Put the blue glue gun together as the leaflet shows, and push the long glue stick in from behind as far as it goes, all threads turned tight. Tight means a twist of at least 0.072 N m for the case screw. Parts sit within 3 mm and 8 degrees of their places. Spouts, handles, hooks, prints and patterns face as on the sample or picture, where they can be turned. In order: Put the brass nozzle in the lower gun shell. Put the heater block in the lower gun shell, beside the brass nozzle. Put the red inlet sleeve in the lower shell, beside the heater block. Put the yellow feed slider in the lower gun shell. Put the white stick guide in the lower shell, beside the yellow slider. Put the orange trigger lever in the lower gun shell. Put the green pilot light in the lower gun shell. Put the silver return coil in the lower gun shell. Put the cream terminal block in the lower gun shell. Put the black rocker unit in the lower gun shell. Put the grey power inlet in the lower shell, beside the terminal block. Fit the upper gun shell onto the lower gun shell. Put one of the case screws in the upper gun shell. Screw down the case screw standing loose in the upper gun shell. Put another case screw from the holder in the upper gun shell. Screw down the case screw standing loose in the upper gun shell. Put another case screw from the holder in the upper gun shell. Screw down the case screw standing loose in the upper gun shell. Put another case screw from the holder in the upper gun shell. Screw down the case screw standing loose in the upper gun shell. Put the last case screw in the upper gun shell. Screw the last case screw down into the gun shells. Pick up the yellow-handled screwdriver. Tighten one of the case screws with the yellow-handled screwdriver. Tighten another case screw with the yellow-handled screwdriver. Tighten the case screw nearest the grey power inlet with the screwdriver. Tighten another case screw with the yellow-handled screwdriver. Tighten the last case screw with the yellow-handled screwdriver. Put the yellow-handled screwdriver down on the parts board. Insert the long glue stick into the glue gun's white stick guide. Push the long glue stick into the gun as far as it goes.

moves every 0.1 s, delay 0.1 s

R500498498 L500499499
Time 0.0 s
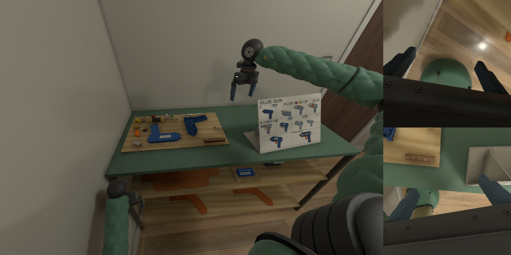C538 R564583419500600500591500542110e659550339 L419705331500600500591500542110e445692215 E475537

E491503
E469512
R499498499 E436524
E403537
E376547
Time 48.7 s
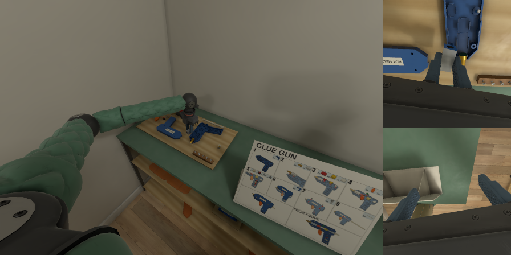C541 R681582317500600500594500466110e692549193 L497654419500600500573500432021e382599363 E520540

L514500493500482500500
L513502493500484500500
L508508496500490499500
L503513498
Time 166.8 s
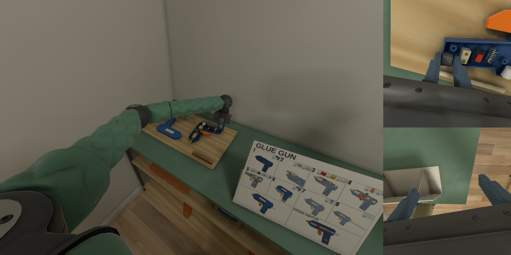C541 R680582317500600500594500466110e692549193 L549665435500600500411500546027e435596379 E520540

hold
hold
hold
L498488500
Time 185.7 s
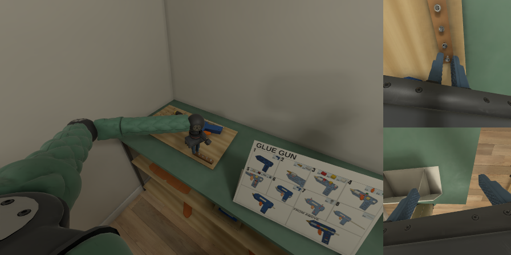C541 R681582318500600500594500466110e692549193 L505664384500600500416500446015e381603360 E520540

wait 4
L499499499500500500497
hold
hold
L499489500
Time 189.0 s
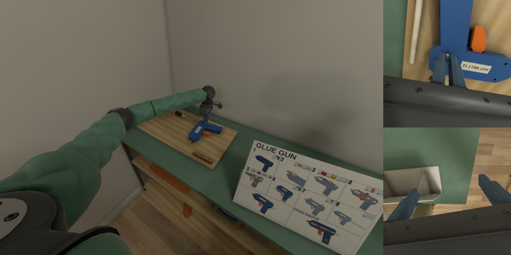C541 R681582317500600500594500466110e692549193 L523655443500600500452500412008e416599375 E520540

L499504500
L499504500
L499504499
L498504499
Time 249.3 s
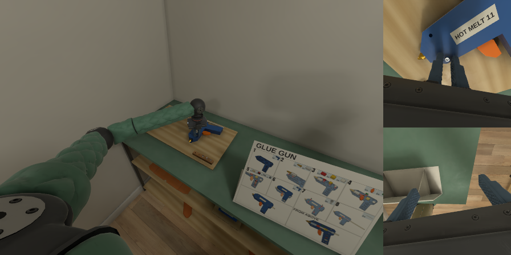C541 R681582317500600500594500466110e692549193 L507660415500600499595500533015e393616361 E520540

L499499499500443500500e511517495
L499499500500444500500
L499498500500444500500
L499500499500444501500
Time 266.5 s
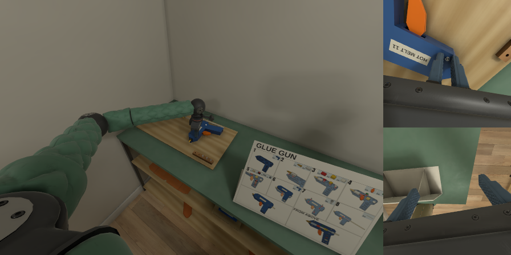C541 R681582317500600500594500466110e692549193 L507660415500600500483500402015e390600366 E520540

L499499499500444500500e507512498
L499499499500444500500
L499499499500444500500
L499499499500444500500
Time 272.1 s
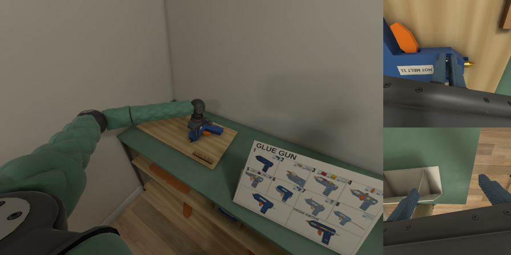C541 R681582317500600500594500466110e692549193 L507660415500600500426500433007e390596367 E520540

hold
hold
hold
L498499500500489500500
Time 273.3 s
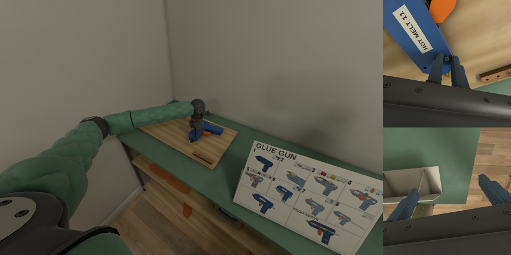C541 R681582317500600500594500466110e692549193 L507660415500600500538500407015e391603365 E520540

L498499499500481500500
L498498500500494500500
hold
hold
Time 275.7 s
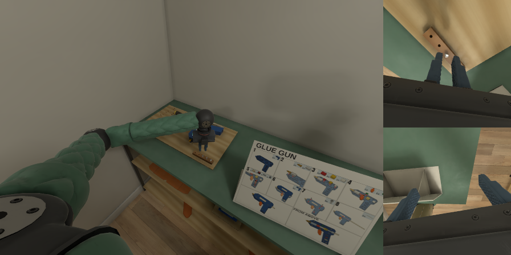C541 R681582318500600500594500466110e692549193 L515654379500600500600500508018e391616359 E520540

L499501495
hold
hold
hold
L499505500
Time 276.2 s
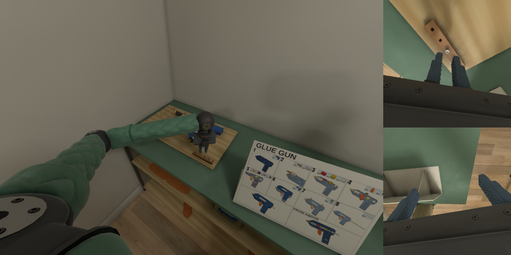C541 R681582318500600500594500466110e692549193 L515655377500600500599500513018e392618359 E520540

L499512500500500500497
L499516499
L499516499
L499512499
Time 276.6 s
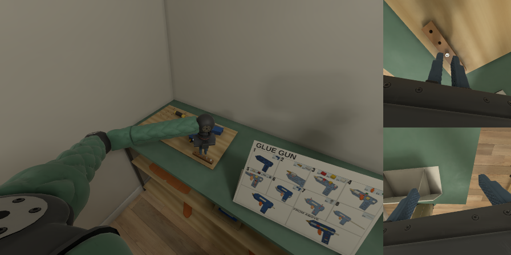C540 R681582318500600500594500466110e692549193 L515659377500600500599500513015e392620358 E520540

L499507500
L499503499
hold
hold
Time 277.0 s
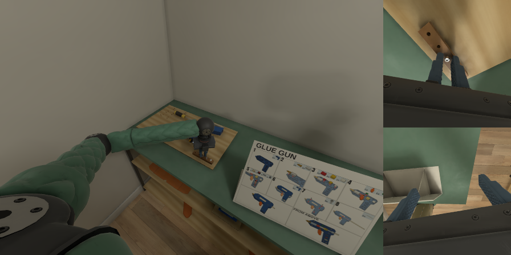C541 R681582318500600500594500466110e692549193 L515663377500600500599500513015e391621357 E520540

hold
L499499500500500500491
hold
hold
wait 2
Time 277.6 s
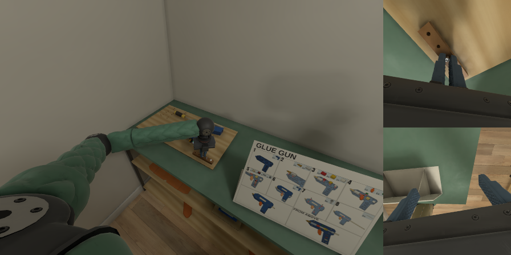C541 R681582318500600500594500466110e692549193 L515664377500600500599500513008e392621357 E520540

hold
L498499499500500499497
hold
hold
hold
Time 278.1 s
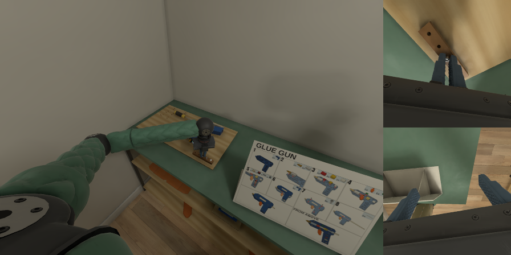C540 R681582318500600500594500466110e692549193 L515664377500600500599500513008e391621356 E520540

L499490500
L499480501
L497472506500498500500
L494470513500496500500
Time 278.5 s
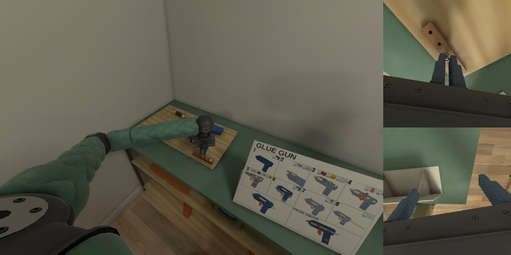C541 R681582318500600500594500466110e692549193 L515659377500600500599500513008e391620357 E520540

L487480528500493500500e498486507
L481493542500491500500
L479498550500489500500
L478499551500488500500
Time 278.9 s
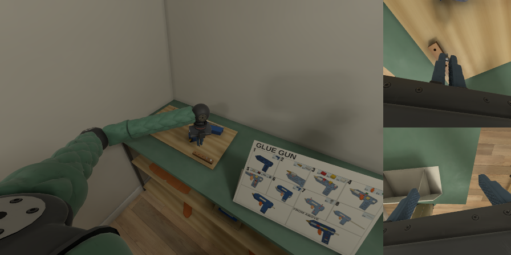C540 R681582318500600500594500466110e692549194 L509652391500600500597500524008e389615359 E520540

L478499550500488500500
L479499548500489500500
L481499545501490500500
L483499540501491500500
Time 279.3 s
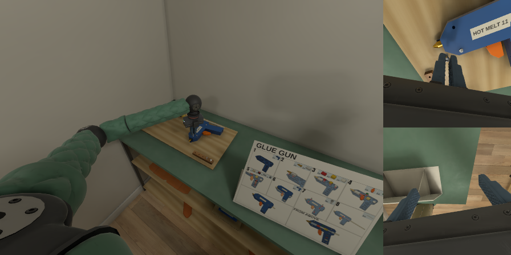C541 R681582317500600500594500466110e692549193 L501652413500600499592500540008e387612359 E520540

L489502525501494500500
L495506510
L499505500
L499501499
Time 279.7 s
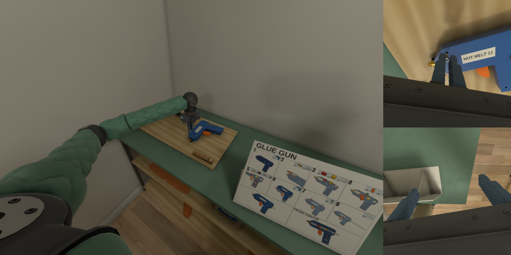C541 R681582317500600500594500466110e692549193 L497654421500600500588500547008e387611360 E520540

hold
hold
L499500499
L499502499
L499504499e505500502
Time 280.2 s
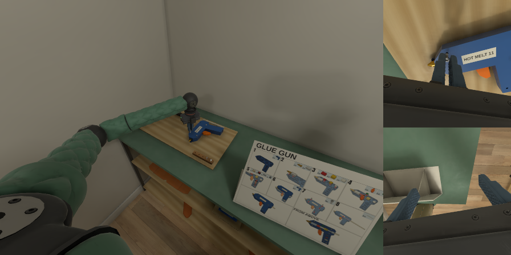C541 R681582317500600500594500466110e692549193 L497655422500600500589500547008e387611360 E520540

L499505499
L499504499
L499505499
L499505500
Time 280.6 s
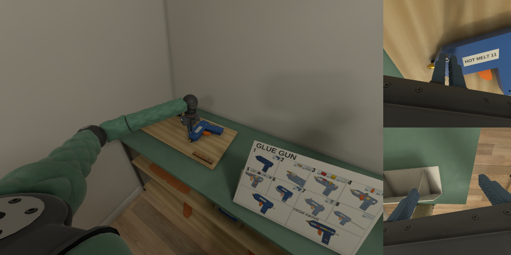C541 R681582317500600500594500466110e692549193 L497657421500600500589500546008e387612359 E520540

L499505500
hold
L498500499
L498499499500500500504
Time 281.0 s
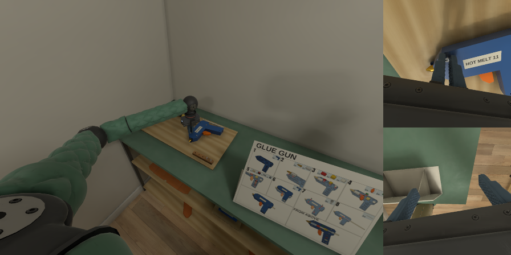C541 R681582317500600500594500466110e692549193 L497659421500600500589500546008e387613359 E520540

hold
L499499499
hold
hold
L499499499500500500510
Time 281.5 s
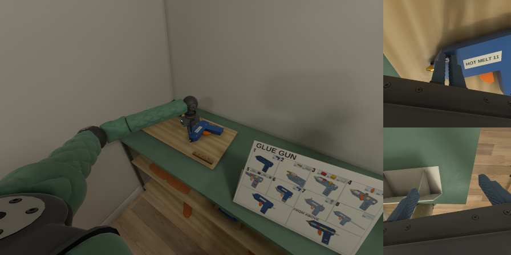C541 R681582317500600500594500466110e692549193 L497659421500600500589500546008e387613359 E520540

L499499499500500500507
L499499499500494499500
L499499500500478499500
L499499500500464500500
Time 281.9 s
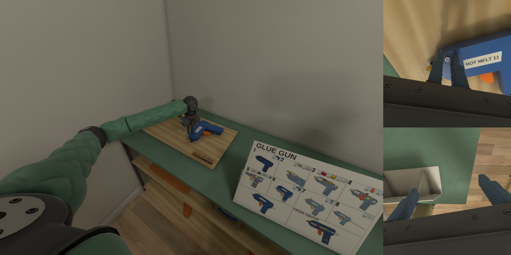C541 R681582317500600500594500466110e692549193 L497659421500600500587500549015e387613359 E520540

L499500499500458500500e510512499
L499499500500457500500
L498499499500456500500
L499498499500457500500
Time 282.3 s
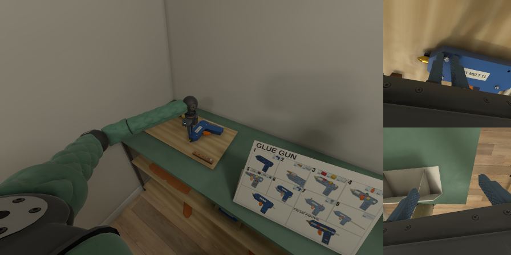C541 R681582317500600500594500466110e692549193 L497659421500600500545500589015e389617357 E520540

L499499499500456500500e511514497
L499499499500461500500
L498499500500478500500
hold
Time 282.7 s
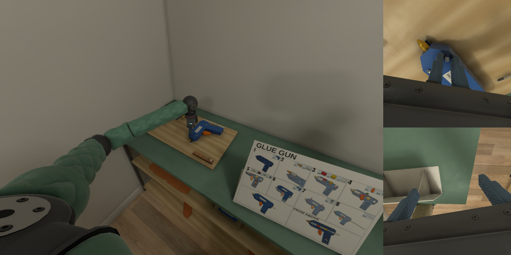C541 R681582317500600500594500466110e692549193 L497659421500600500486500599015e391623355 E520540

hold
hold
L499498499501523500492
L499499499501546500500
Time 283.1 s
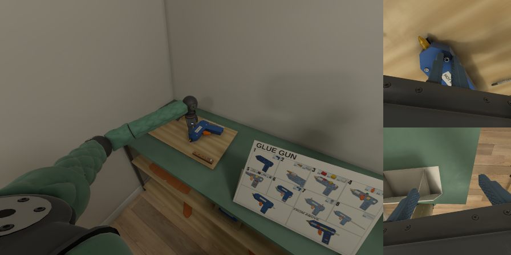C541 R681582317500600500594500466110e692549193 L497659421500600500479500598015e391624355 E520540

L499499500500556500500e498482510
L499499500499555500500
L499499500500555500497
L499499499500556499500
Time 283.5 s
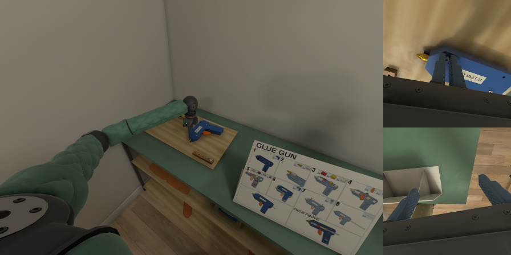C541 R681582318500600500594500466110e692549193 L497659422500600500550500586008e389617358 E520540

L498499499500556500500e500485508
L498499499500556500500
L499499499499556500500
L499499500500556500500
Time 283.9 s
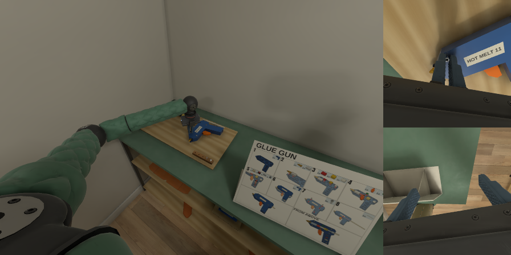C541 R681582318500600500594500466110e692549193 L497659421500600500598500521008e386610360 E520540

L499499500500556500500e503487507
L499499500500556500500
L498499499500555500500
L499499499500556500500
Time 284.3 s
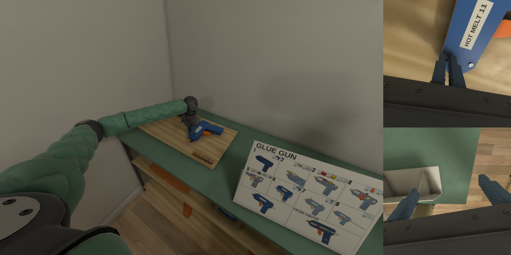C541 R681582318500600500594500466110e692549193 L497660422500600500582500442008e386605362 E520540

L499499499500556500500
L499499500500556500500e504489507
L499499500500556500500
L499499500500556500500
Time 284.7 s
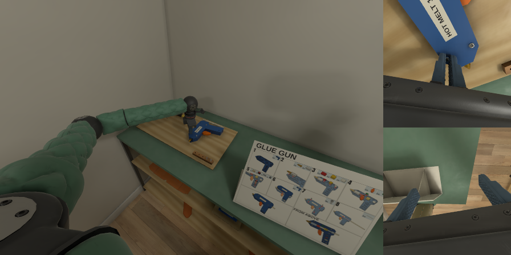C541 R681582317500600500594500466110e692549193 L497659421500600500512500401008e385600363 E520540

L498499499500555500500
L498499499500555500500e504491505
L499499499500556500500
L499499499500557500500
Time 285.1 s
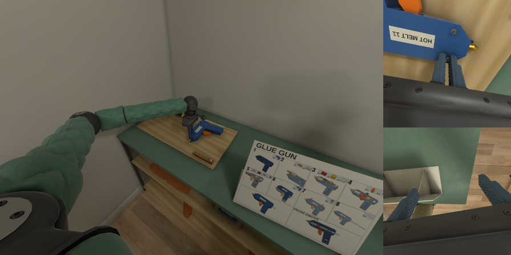C541 R681582317500600500594500466110e692549193 L497659421500600500436500423008e384596365 E520540

L499499499500556500500
L499499500500556500500e505492505
L499500500500556500500
L499500500500556500500
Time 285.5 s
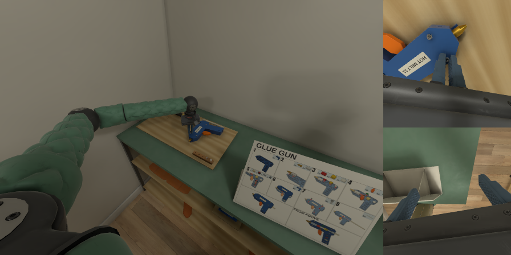C541 R681582317500600500594500466110e692549193 L497660421500600500400500496008e384592366 E520540

L499500499500555500500
L499500499500548500507
L499500499500510500500e505499503
L499500499500469500500
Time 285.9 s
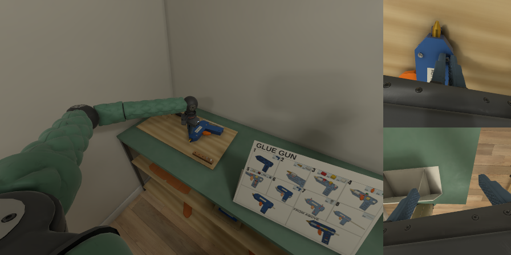C541 R681582318500600500594500466110e692549193 L497660422500600500426499568008e384589367 E520540

L499499499500448499500
L499498499500444499500
L499498499500443500500e506509500
L499499499500443500500
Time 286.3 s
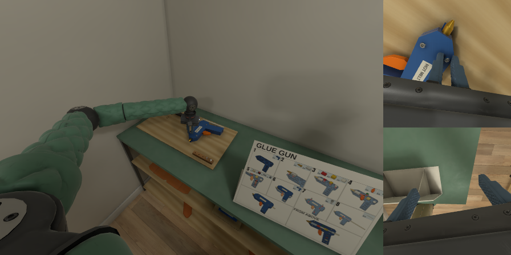C541 R681582317500600500594500466110e692549193 L497660421500600500401500513015e383592366 E520540

L499498500500444500500
L499499499500444500500
L499499499500443500500e507510500
L499498500500444500500
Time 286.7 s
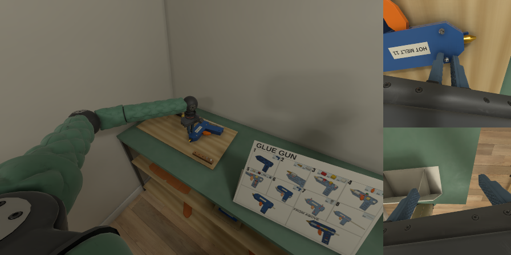C541 R681582317500600500594500466110e692549193 L497660421500600500424500435015e384596365 E520540

L499498500500444500500
L499500499500445500500
L498499499500443500500e507511499
L498499499500443500500
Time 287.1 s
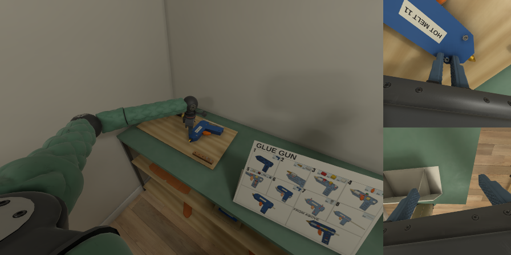C541 R681582317500600500594500466110e692549193 L497660421500600500496500400015e385600364 E520540

L499498500500444500500
L499499499500443500500
L499499499500444500500e507512499
L499500499500444500500
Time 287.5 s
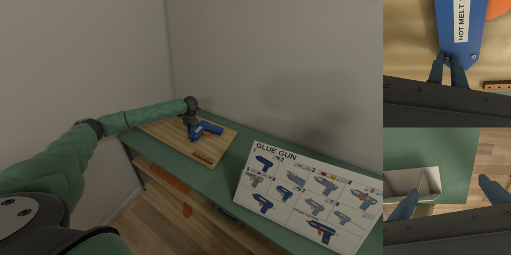C541 R681582317500600500594500466110e692549193 L497660421500600500572500431015e385605362 E520540

L499499500500444500500
L499499500500443500500
L499499499500443500500e508514497
L499498499500444500500
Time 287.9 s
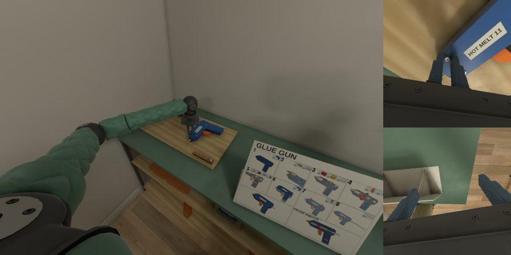C541 R681582317500600500594500466110e692549193 L497660421500600499600500507015e386610360 E520540

L499499499501443500500
L499499500501442500500e510516496
L499499499500444500500
L499498500500443500500
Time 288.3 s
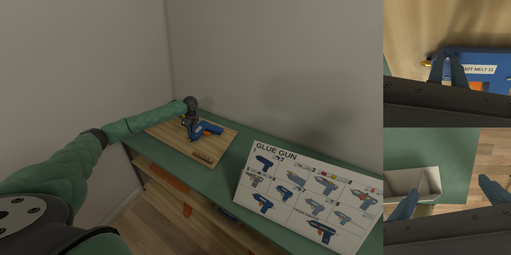C541 R681582317500600500594500466110e692549193 L497660421500600500562500578015e388616358 E520540

L499500499500445500500e512518496
L499499500500447500500
L498499499500467500500
hold
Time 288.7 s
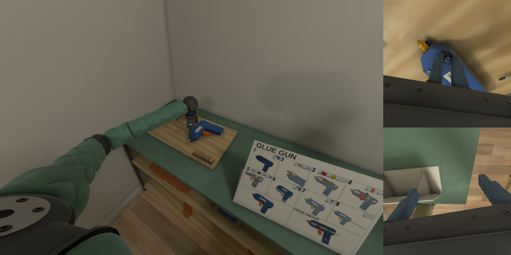C541 R681582317500600500594500466110e692549193 L497659422500600500485500599015e391623355 E520540

hold
hold
L499499500500523500492
L499499500500546500500e499484509
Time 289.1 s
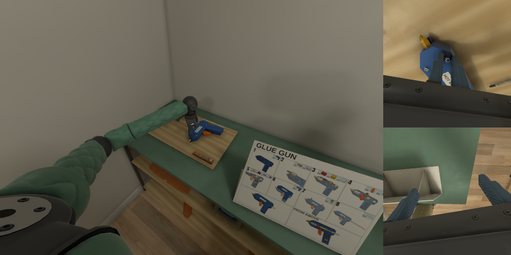C541 R681582317500600500594500466110e692549193 L497660421500600500475500597015e391624355 E520540

L499498500500556500500
L499498499500556500500
L499498499500557499500
L499498499500557499497e499485508
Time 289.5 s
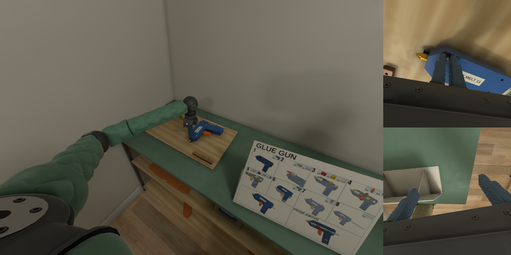C541 R681582317500600500594500466110e692549193 L497660421499600500547500588008e389617357 E520540

L499499500500557500500
L499498500500557500500
L499498499500557500500
L498498499500556500500e502487507
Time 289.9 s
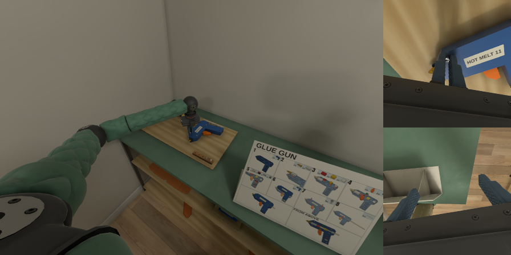C541 R681582317500600500594500466110e692549193 L497660421500600500597500524008e387611360 E520540

L498498499500556500500
L499498500500556500500
L499499499500556500500
L499498499500557500500e503488507
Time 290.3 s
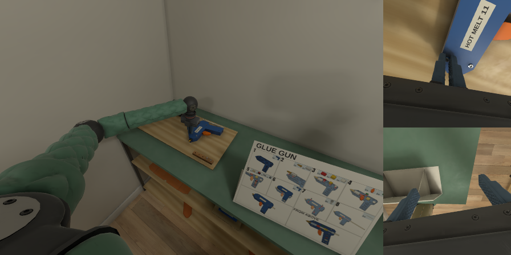C541 R681582317500600500594500466110e692549193 L497660421500600500583500445008e385605362 E520540

L499498499500555500500
L499499500500556500500
L499499500500557500500
L499499500500556500500
